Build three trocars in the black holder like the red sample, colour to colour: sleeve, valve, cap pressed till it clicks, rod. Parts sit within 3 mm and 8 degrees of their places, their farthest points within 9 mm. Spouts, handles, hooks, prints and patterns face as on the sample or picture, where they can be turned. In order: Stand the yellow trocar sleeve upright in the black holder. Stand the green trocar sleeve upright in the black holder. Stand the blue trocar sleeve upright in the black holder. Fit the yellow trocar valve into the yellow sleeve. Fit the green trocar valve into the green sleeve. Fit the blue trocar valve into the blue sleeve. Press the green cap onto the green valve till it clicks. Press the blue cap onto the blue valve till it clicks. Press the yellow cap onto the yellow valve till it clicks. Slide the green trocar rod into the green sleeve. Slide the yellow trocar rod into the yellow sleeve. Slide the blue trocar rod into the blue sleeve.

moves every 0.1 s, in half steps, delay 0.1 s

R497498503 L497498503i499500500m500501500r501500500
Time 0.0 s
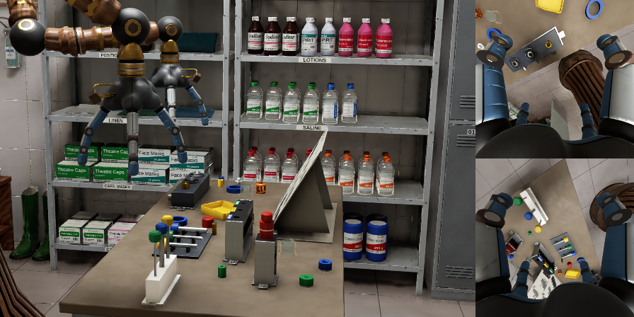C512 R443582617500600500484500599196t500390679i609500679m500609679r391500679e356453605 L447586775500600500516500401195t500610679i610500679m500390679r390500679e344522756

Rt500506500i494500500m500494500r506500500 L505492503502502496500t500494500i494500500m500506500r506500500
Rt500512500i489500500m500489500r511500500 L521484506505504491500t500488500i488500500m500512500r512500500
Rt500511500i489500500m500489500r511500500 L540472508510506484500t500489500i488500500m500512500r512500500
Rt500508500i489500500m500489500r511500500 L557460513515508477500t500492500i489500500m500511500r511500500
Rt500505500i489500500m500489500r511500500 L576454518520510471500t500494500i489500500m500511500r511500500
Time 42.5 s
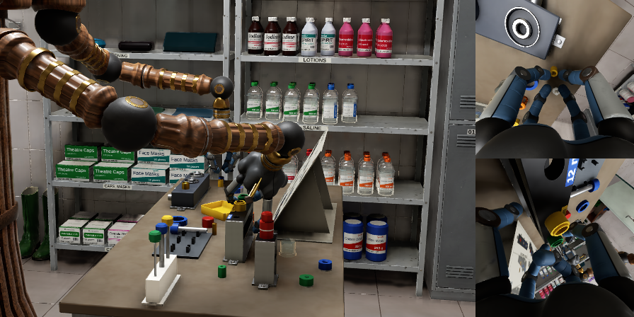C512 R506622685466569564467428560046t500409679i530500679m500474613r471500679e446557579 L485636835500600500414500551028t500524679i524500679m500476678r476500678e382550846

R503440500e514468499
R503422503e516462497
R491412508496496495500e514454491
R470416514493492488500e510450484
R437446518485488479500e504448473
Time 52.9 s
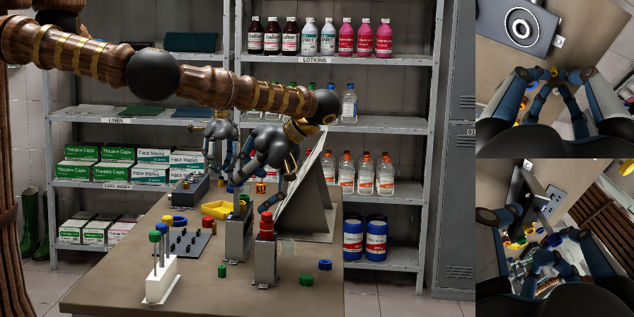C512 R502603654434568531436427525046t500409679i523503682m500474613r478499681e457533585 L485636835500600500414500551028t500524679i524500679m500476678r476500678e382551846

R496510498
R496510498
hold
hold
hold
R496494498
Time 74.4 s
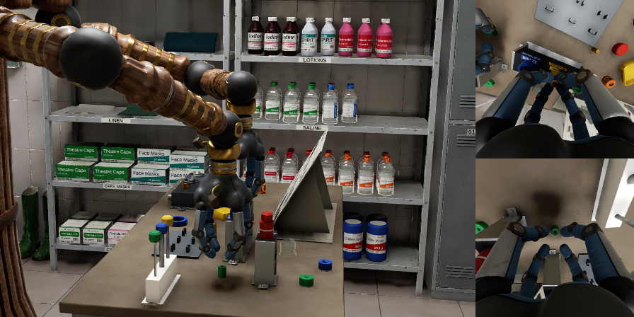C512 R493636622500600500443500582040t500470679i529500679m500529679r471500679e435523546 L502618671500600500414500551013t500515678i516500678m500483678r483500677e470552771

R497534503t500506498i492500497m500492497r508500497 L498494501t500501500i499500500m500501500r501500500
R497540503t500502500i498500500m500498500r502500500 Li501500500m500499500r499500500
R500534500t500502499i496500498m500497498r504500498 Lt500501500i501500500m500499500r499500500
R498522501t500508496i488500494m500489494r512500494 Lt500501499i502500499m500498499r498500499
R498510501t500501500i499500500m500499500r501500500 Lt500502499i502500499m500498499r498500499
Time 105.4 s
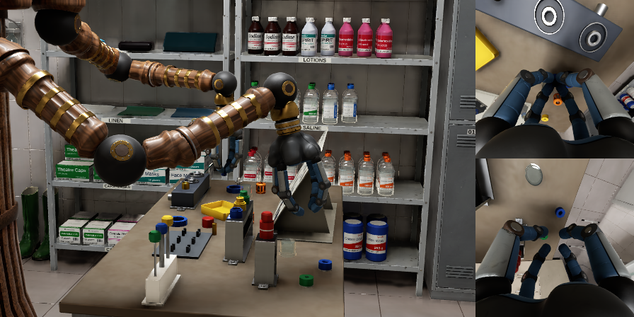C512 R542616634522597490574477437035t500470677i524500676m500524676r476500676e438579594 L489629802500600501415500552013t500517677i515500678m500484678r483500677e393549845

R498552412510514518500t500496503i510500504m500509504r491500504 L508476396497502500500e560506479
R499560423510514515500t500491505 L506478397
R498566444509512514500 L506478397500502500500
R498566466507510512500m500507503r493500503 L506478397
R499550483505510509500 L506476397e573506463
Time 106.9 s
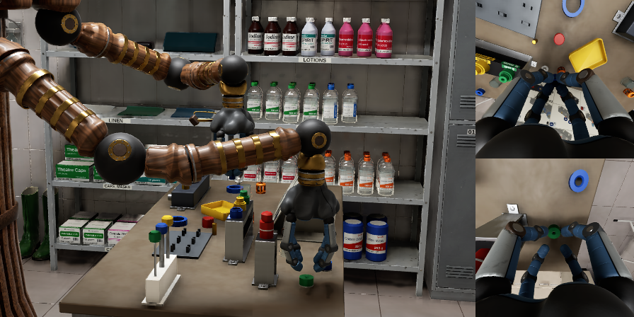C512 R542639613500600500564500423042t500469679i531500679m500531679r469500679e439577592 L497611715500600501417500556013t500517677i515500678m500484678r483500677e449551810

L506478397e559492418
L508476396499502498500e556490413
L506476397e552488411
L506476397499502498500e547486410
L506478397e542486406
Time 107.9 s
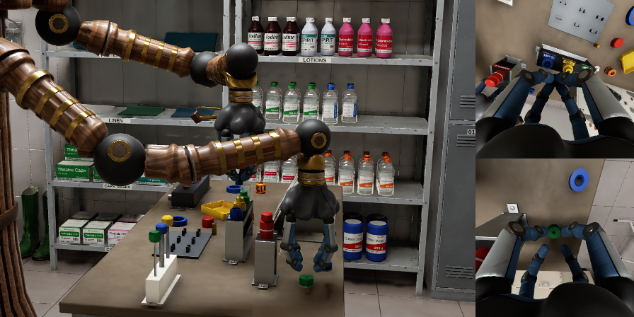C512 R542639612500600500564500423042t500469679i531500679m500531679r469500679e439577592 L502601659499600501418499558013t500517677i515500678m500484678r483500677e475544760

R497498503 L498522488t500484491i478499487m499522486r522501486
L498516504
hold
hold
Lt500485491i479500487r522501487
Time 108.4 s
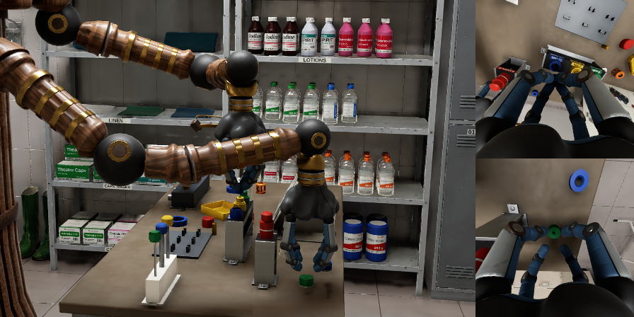C512 R542639612500600500564500423042t500469679i531500679m500531679r469500679e439577592 L502605655500600500418500558012t500516678i515500678m500484678r483501677e475545755

hold
Li480500488m499521487r521500487
hold
R497496503 L498498504
hold
R497498503 L497500503
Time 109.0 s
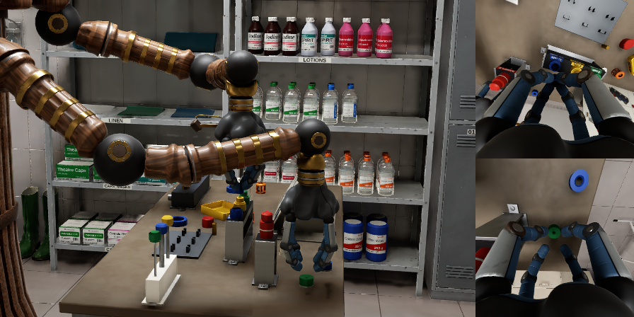C512 R542639613500600500564500423042t500469679i531500679m500531679r469500679e439577592 L502605656500600500418500558013t500516678i515500678m499484678r483501677e475545756

hold
Lt500486492i481500489m500520488r520500488
L494508499
L486526499
L483534498
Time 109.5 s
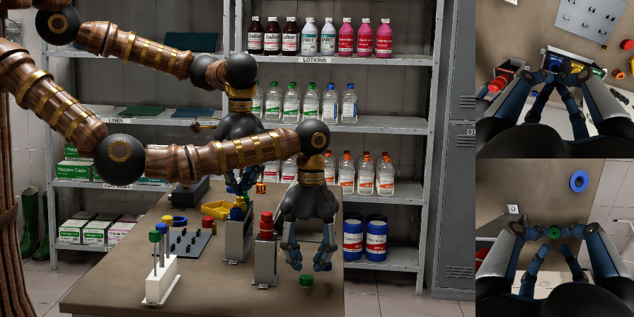C512 R541639613500600500564500423042t500469679i531500679m500531679r469500679e439577592 L502607656500600500418500558013t500516678i515500678m500484678r483500677e475546756

L492532499
L496526501
L498520501
L498516501
L497516500
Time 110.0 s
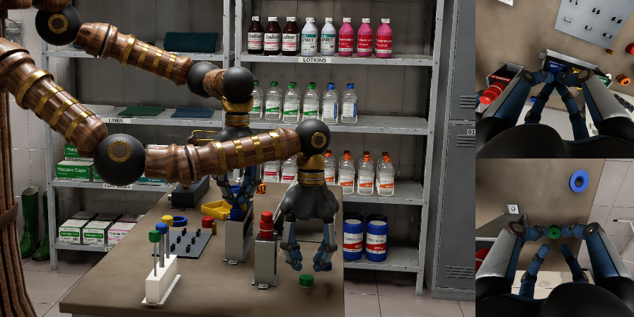C512 R541639613500600500564500423042t500469679i531500679m500531679r469500679e439577592 L500615655500600500418500558013t500516678i515500678m500484678r483500677e473551756

L497514500
L498510501e500500497
L498506501
hold
hold
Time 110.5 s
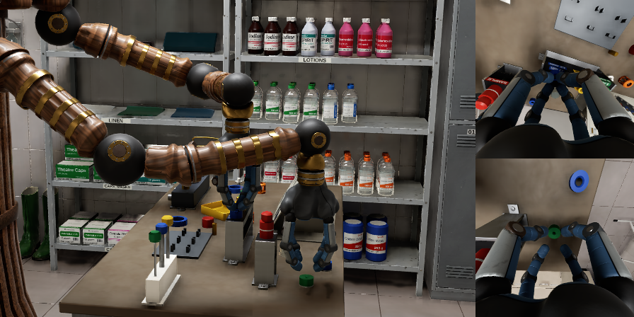C512 R541639613500600500564500423042t500469679i531500679m500531679r469500679e439577592 L500618655500600500418500558013t500516678i515500678m500484678r483500677e473552756

hold
R497516500 L497496503t500493496i490500495m500510495r510500495
R496534498 Lt500499500i499500500m500501500r501500500
R497538500e505496506 Lt500501500i501500500m500499500r499500500
R498532501 Lt500502499i501500499m500499499r499500499
R497520500 L497498500t500502499i502500499m500499499r498500499
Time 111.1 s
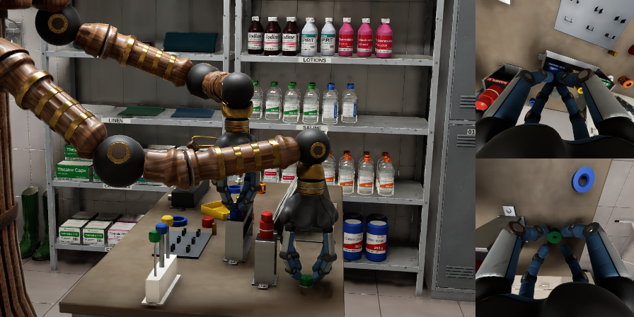C512 R541644612500600500564500423042t500469679i531500679m500531679r469500679e438578592 L500618655500600500418500558015t500518678i517500679m500483679r482500678e473552756

R496510501 Lt500502499i502500499m500498499r498500499
R498502501 Lt500502500i503500500m500497500r497500500
Li504500500m500496500
Lt500502501i504500501m500497501r498500501
Lt500502501m500497501
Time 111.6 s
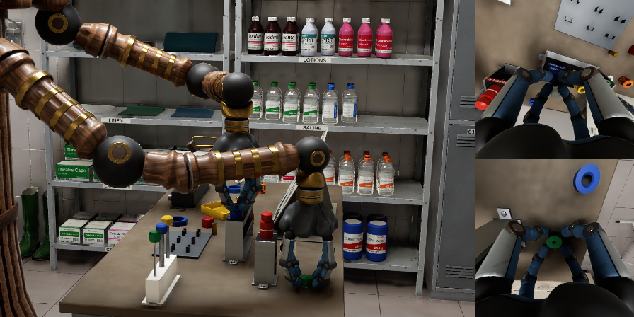C512 R541649613500600500564500423042t500469679i531500679m500531679r469500679e438579593 L500618655500600500418500558021t500521677i520500678m500480678r479500677e473552756

Rt500502500i498500500m500497500r503500500 L498496501t500505501i505500501m500495501r496500501
R497498500t500508500i492500500m500495500r505500500 L498482501t500507501i507500501m500493501r493500501
R497500500t500510500i490500500m500495500r505500500 L498466504i506500500m500494500
Rt500505500i495500500m500495500r505500500 L502448512
Rt500503500i496500500m500495500r505500500 L507436528
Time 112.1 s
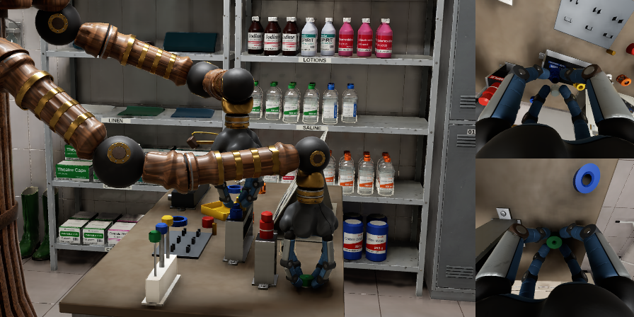C512 R541649612500600500564500423032t500476679i525500679m500527679r473500679e438579593 L500614655500600500418500558036t500528679i528500679m500472679r472500679e473551756

Rt500503499i495500498m500495498r505500498 L518448557e503472544
Rt500510494i485500492m500486492r514500492 L528470585500502500500e493480568
Rt500512494i483500491m500484491r515500491 L534482599e485490574
R498496501t500509495i486500492m500487493r513500493 L534488599e481494572
R498482501t500509495m500487493 L533490597502500499500e479494569
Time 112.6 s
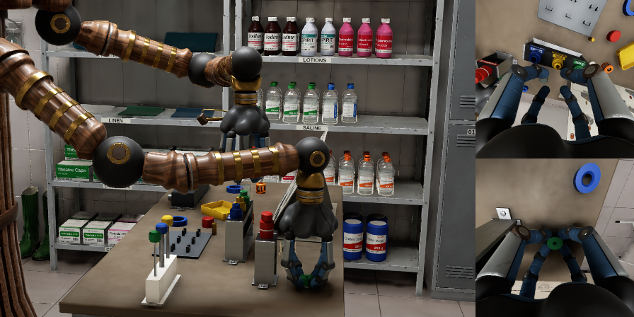C512 R541649612500600500564500423026t500479678i522500678m500524678r476500678e438579593 L507603673501600499419501559039t500529679i529500679m500471679r471500679e472545771

R499466506i486499492m501486493 L533490597500502497500e476496566
R504454527500498500500t500510495i485499493r514501493 L533490597e475492564
R506446555501496502500i485499492m501485492r515501492 L533492597e476490559
R506444577500494500500t500511495i484499492m501484492 L533492597502500499500e475490554
R505448589500492500500r515500492 L533490597500502497500e473492553
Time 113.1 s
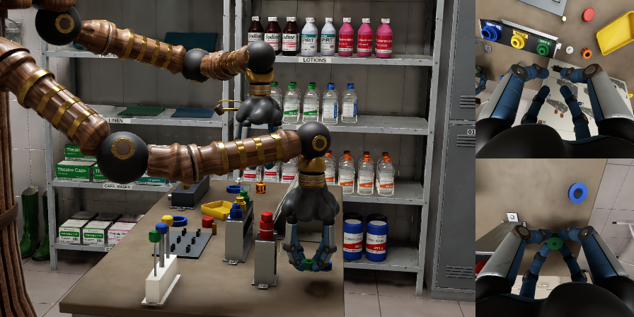C512 R543639619500600500565500424026t500479678i522500678m500524678r476500678e441576594 L516601700502600499420502559039t500529679i529500679m500470679r471500679e465543792

R502450591500490500500 L534490596e474490550
R498450592500490500500 L533490594e474490544
R489452591500490500500t500510495i485499492m500486493r514500493 L532490593500500497500e475488541
R481452590501490502500 L532490593500502497500e475488539
R470452587501488502500 L532490596e475488536
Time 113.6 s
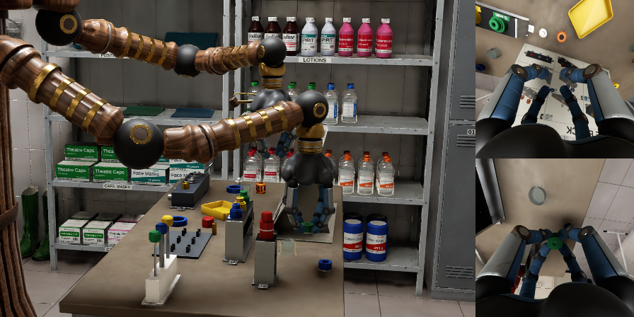C512 R543626644501600499571499430026t500479678i522500678m500524678r476500678e447571605 L526599727503600498420504560039t500529679i529500679m500470679r471500679e456540807

R462450580500488500500t500511494i484499491m501485492r515500492 L532490596500502497500e478488531
R450450575500490500500t500512493i482499490m501483491r517500491 L532490593e480490526
R438450569501490502500t500514492i480499489m501481490r519500490 L532488593e482490522
R430454563501488502500e499502506 L533488594500500497500e485488520
R425456556501490502500t500514492i479499488m501480489r520500489e507488486 L533490594502502496500e487486519
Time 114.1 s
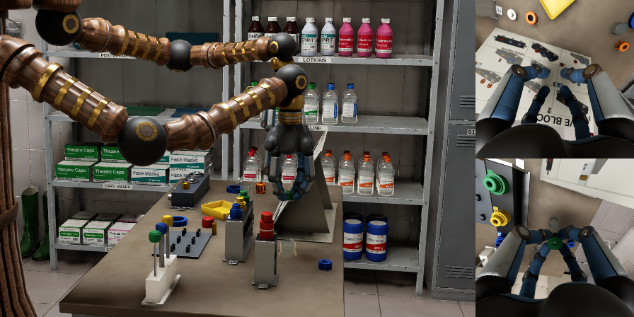C512 R531612667501600499579499438026t500479678i522500678m500524678r476500678e447572612 L536596755504600498421505562039t500529679i529500679m500470679r471500679e448537817

R421456552501490502500m501479489e513474474 L532490593502502496500e489486514
R420460550501490502500e517466473 L532488593e493486511
R426474545501492504500e518466478 L532490596500500497500e498486507
R436490539501492504500e516470485 L532492593e500488503
R462506523503494503500e508478488 L532498593500502497500e504490499
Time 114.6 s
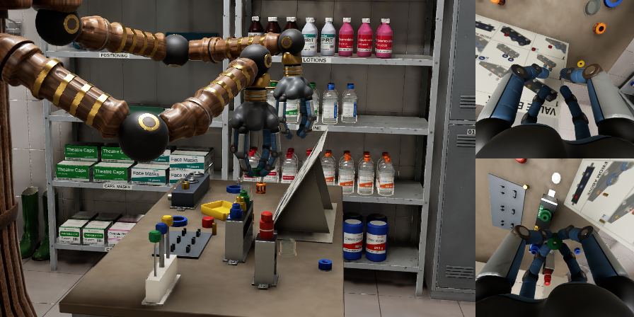C512 R511602683501600499584498446026t500479678i522500678m500524678r476500678e449567605 L546594782506600497423507563039t500529679i529500679m500470679r471500679e444533822

R484518505503496503500e504488492 L532512590502502496500e508496494
R495514497e502494496 L528540575e508512488
L520568556e509526482
L513586538500502497500e509538480
L507596525e507546477
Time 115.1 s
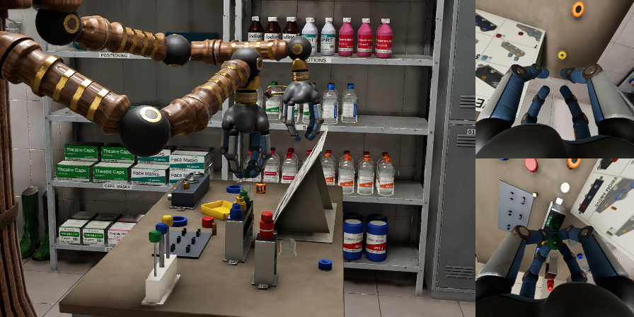C512 R506604686500600500586500449026t500479678i522500678m500524678r476500678e450564602 L555603805507600496423508564039t500529679i529500679m500470679r471500679e445534821

L503600516502500496500e508548475
L501600507e506550472
L497592500e510544471
L497578497502502499500
L497554497500502497500
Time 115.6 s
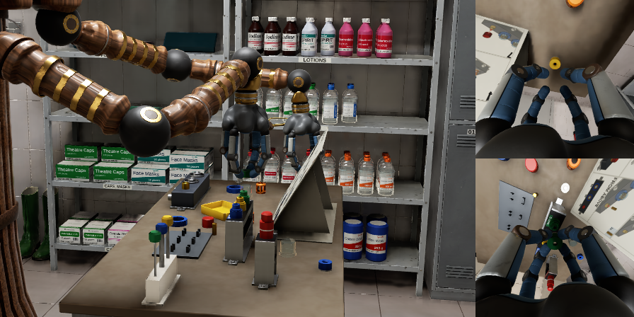C512 R506604686500600500586500449026t500479678i522500678m500524678r476500678e450564602 L556628810509600496424509564039t500529679i529500679m500470679r471500679e446546816

L496532495
L496514498
L496502498502500499500
hold
L497496497
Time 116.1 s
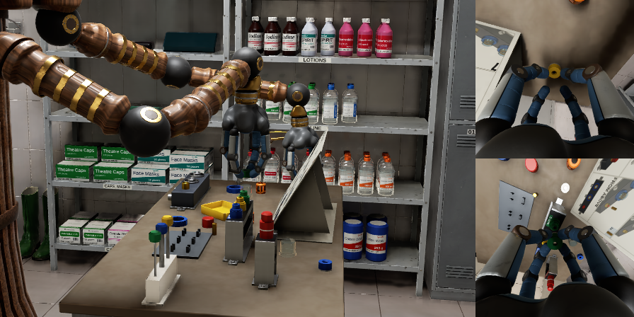C512 R506604686500600500586500449026t500479678i522500678m500524678r476500678e450564602 L556639810510599496425510565039t500529679i529500679m500470679r471500679e446551814

hold
hold
R497500497 L496496495
L498494494
R497498497
hold
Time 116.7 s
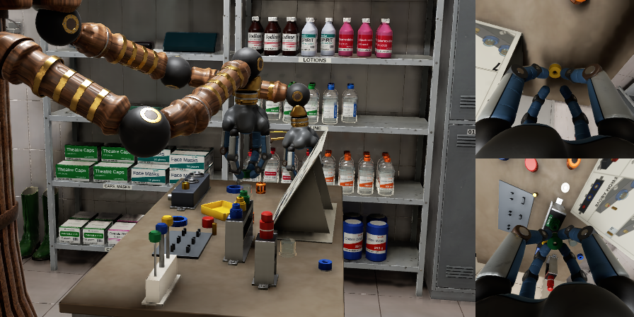C512 R506605686500600500586500449026t500479678i522500678m500524678r476500678e450565602 L556639809510599496425510565039t500529679i529500679m500470679r471500679e446551814

hold
R495518507e504492502
R492538512e506488498
R494542508e506484492
R497536500e507482489
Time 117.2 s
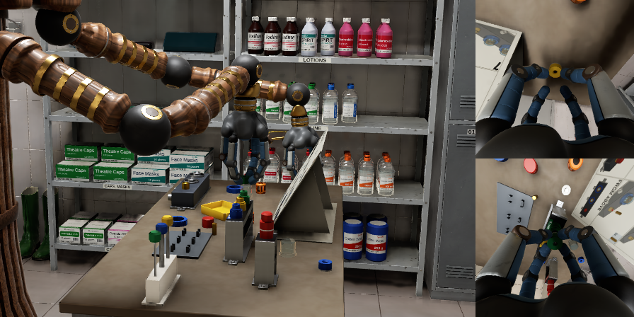C512 R505610688500600500586500449026t500479678i522500678m500524678r476500678e450563602 L556639809510599496425510565039t500529679i529500679m500470679r471500679e446550814

R497528497e503492495
R497522497
R496516498 L496496498
R497512497
R499512498
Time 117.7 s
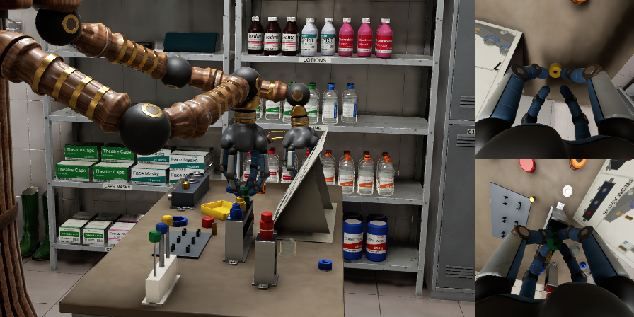C512 R505617687500600500586500449026t500479678i522500678m500524678r476500678e450563599 L556639809510599496425510565039t500529679i529500679m500470679r471500679e446551814

R499516498
R496524498t500515492i478499488m502479488r521500489
R496532498i477500487m500477487r522500487
R499532498t500516491i476500486m500476487r523500487
Rt500517491i475500486m500476487r524500487
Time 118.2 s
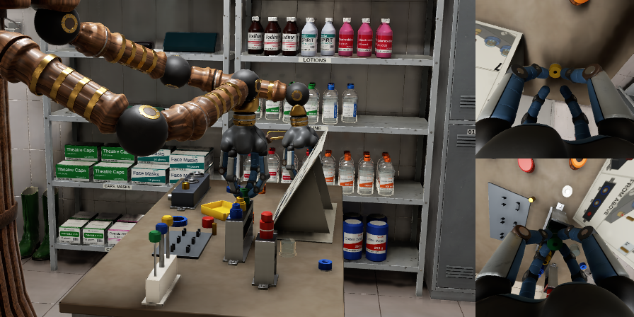C512 R505619688500600500586500449025t500479678i521500677m500524677r477500677e450564600 L556638809510599496425510565039t500529679i529500679m500470679r471500679e446550814

Rt500518490i474500485m500475486r525500486
Ri474500484m500474485r526501485
R497526497t500514493i480500489m500480490r520501490
R497514497t500505498i493500497m500493497r507500497
R497502497t500499500i501500500m500501500r499500500
R496500498t500499500i501500500m500501500
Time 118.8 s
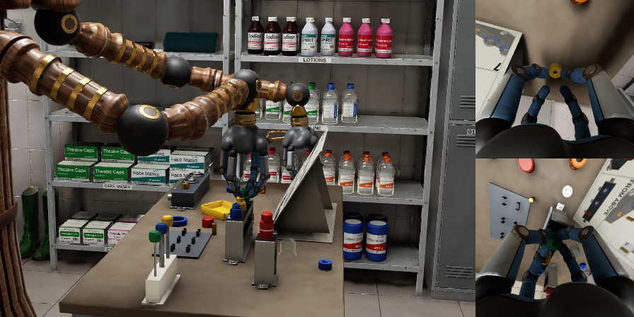C512 R505618688500600500586500449026t500479678i521500677m499524677r476499677e450564600 L556639809510599496425510565039t500529679i529500679m500470679r471500679e446551813

Rt500499500i501500500m500501500r499500500
R496500498t500498500i502500500m500502500r498500500
Rt500496500i504500500m500504500r497500500
Rr497500500
R497496497t500496500i504500500
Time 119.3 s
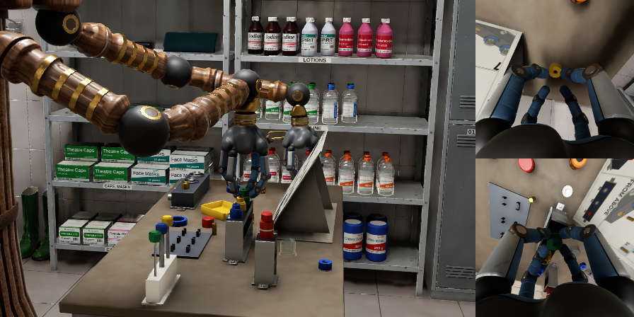C512 R505619688500600500586500449034t500474678i525500678m499528678r472499678e450564600 L556639809510599496425510565039t500529679i529500679m500470679r471500679e446551814

R497484497t500497500
R497470497i503500501m501501501r499501501e513478503
R507456489t500498501e519462495
R521452478i502500501e523444484
R540476457500500497500e515454477
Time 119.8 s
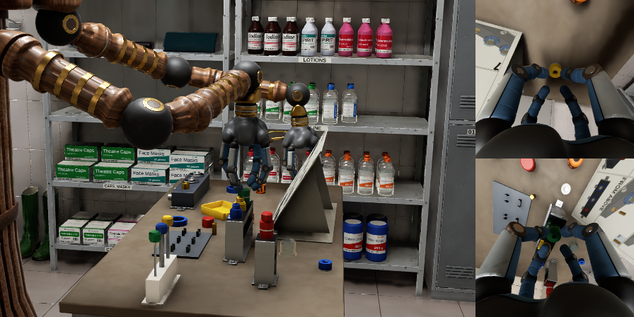C512 R506613687500600500586500449040t500471678i529500678m500530678r470500678e452560598 L556639809510599496425510565039t500529679i529500679m500470679r471500679e446551814

R556506439e502480477
R561522432502500499500e496496480
R561528432500500497500e495496481
R562530434501500494500
R561530435
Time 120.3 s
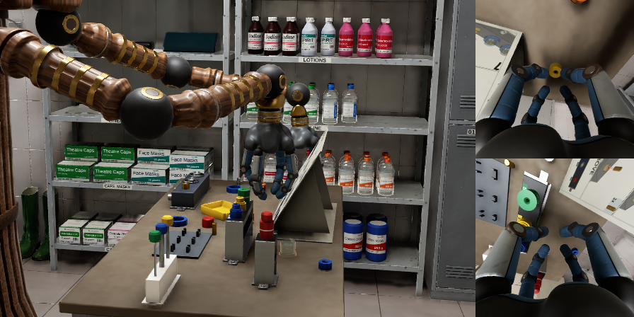C512 R521614671501600500586499449041t500470679i530500679m500530679r470500679e453553591 L556639809510599496425510565039t500529679i529500679m500470679r471500679e446551814

R559532433501500494500
R559534433501500494500
R559534436501500494500
R559536436499500493500
R557538438499500493500
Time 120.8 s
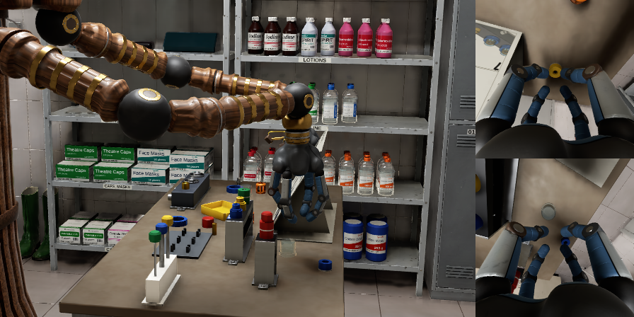C512 R541625652505600501586496449041t500470679i530500679m500530679r470500679e452554589 L556639809510599496425510565039t500529679i529500679m500470679r471500679e445551814

R554540440501500494500
R548542448501500494500
R538540458501500494500
R519534476501500494500
R504524492
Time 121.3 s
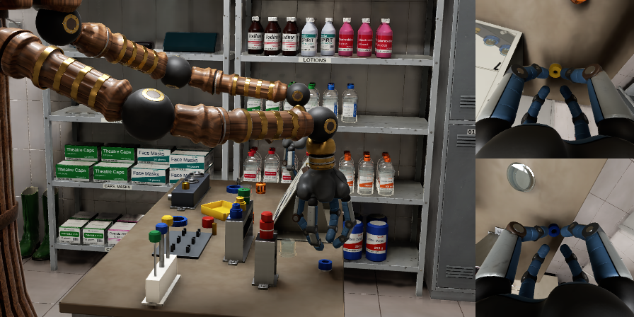C512 R554635638508600502586494449041t500470679i530500679m500530679r470500679e453554593 L556639809510599496425510565039t500529679i529500679m500470679r471500679e445551814

R497512497
R497502500
hold
hold
hold
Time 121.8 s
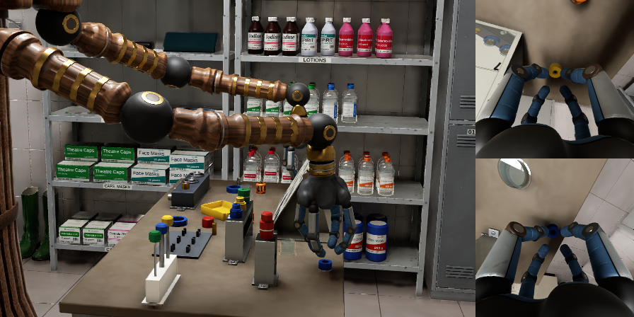C512 R555639637510600501586492449041t500470679i530500679m500530679r470500679e452556594 L556639809510599496425510565039t500529679i529500679m500470679r471500679e445551814

hold
R496516498
R496534498
R496538501
R497532500500500497500
R496520498
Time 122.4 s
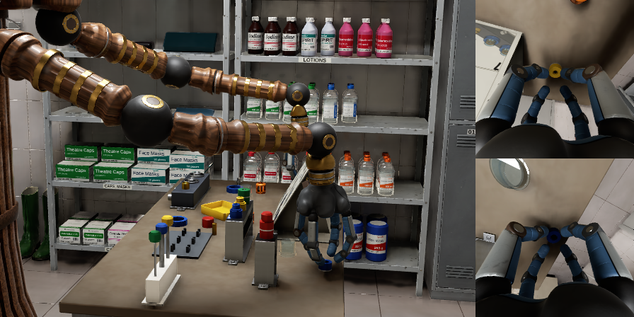C512 R555645638509600502586493449041t500470679i530500679m500530679r470500679e452558597 L556639809510599496425510565039t500529679i529500679m500470679r471500679e445551814

R496510495
hold
R497500500
hold
hold
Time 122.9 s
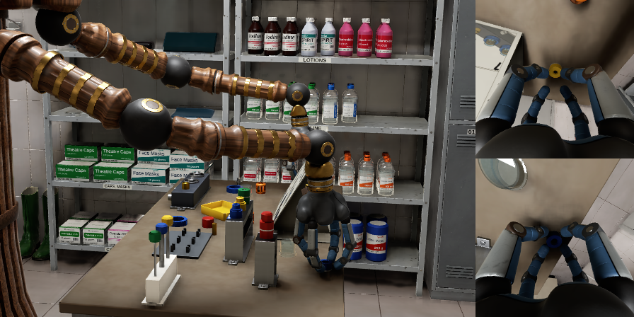C512 R555648637511599502586492449041t500470679i530500679m500530679r470500679e451560597 L556639809510599496425510565039t500529679i529500679m500470679r471500679e445551814

R496500498t500503500i498500500m500498500r502500500
Rt500505500i496500500m500495500r505500500
R496502498t500505500i495500500
Rt500505500i495500500m500495500r505500500
Rt500504500i495500500m500495500r505500500
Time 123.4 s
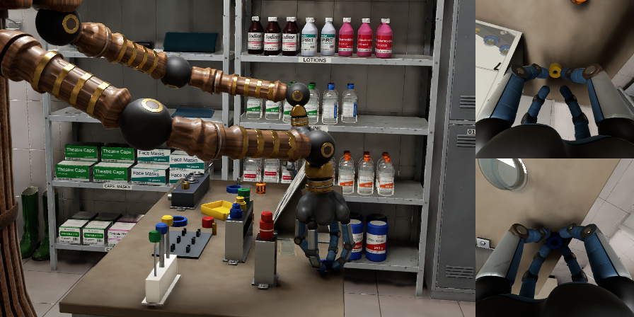C512 R555649638510599502586492449032t500475679i526500679m500526679r474500679e451560597 L556639809510599496425510565039t500529679i529500679m500470679r471500679e445551814

Rt500501500i498500500m500498500r502500500
Rt500507496i490500494m500488494r511500494
R497498497t500514492i480500488m500479487r521500487
R496486498t500516491i478500487m500476486r523500486
R493468501e506484495
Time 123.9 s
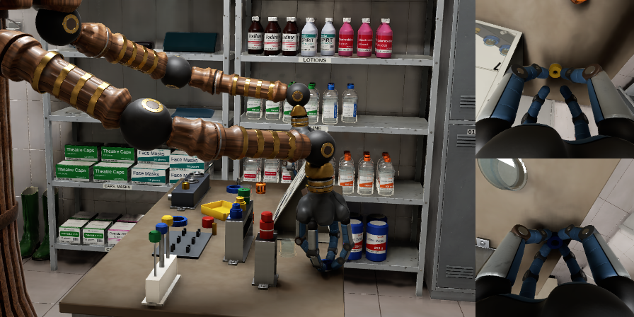C512 R555649638510599502586492449026t500478678i523500678m500523678r477500678e451560597 L556639809510599496425510565039t500529679i529500679m500470679r471500679e446551814

R475450505t500517490i477500487m499477486r524500486e500488474
R456438510m499476486e491494458
R442434514i477500486
R434432518i476500486m500475485r525500485
R428436520t500517490
